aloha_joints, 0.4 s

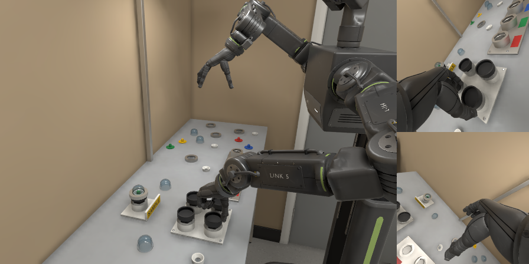R joints 127 16 -100 112 86 -81 97, 440 37 372, 0 0 -100, 100 0 0, 81, tips 13 -10 103, 18 89 104, 3 90 105, -11 90 102, -24 88 86. L joints 34 82 -63 120 66 -33 5, 416 291 77, 0 0 -100, -80 61 0, 39, tips 13 -4 104, 13 -75 105, 5 -37 63, -8 -34 55, -18 -33 50. Torso joints 806. Base. Camera 376 892 547, 13 -92 -37, -99 -14 1
[0.598, 1.429, -1.093, 2.091, 1.154, -0.571, 0.079, 0.48, 0.013, -0.004, 0.104, 0.013, -0.075, 0.105, 0.005, -0.037, 0.063, -0.008, -0.034, 0.055, -0.018, -0.033, 0.050, 2.209, 0.274, -1.746, 1.962, 1.495, -1.411, 1.697, 1.00, 0.013, -0.010, 0.103, 0.018, 0.089, 0.104, 0.003, 0.090, 0.105, -0.011, 0.090, 0.102, -0.024, 0.088, 0.086, 0.806, 0.000, 0.000, 0.000]

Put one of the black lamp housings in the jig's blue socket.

[0.567, 1.391, -1.111, 2.045, 1.109, -0.536, 0.082, 0.48, 0.013, -0.004, 0.104, 0.012, -0.075, 0.105, 0.005, -0.037, 0.063, -0.009, -0.034, 0.055, -0.018, -0.033, 0.051, 2.209, 0.274, -1.746, 1.963, 1.495, -1.411, 1.697, 1.00, 0.013, -0.010, 0.103, 0.018, 0.089, 0.104, 0.003, 0.090, 0.105, -0.011, 0.090, 0.102, -0.024, 0.088, 0.086, 0.806, 0.000, 0.000, 0.000]
